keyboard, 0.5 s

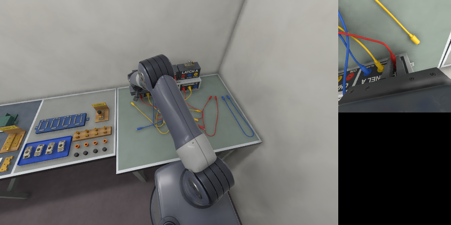R -193 702 632, -6 96 28, -98 0 -21, 11. Base. Camera 753, 0 82 57, 100 0 0

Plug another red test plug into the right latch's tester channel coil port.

> a3 r1 w13 x11
